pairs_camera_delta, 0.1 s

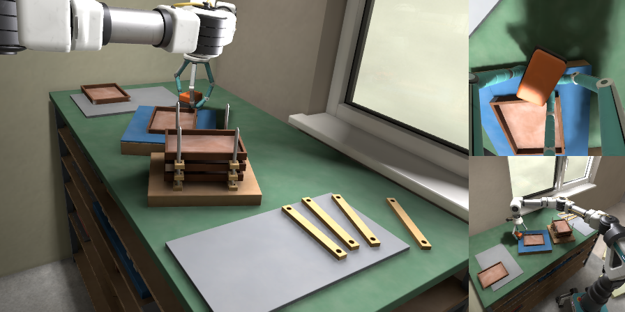R -136 -163 1283, -14 91 40, 81 34 -48, 39, tips 0 -44 198, 13 12 196, -10 13 196. Base. Camera 1290, 8 -89 -44

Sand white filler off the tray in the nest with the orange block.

position x=-34 y=-10 z=+11 rotation rx=+0.6 ry=-4.9 rz=-2.6 grip=-15 thumb thumb_x=+0 thumb_y=+38 thumb_z=-9 index index_x=+0 index_y=-22 index_z=-4 middle middle_x=-6 middle_y=-23 middle_z=-3
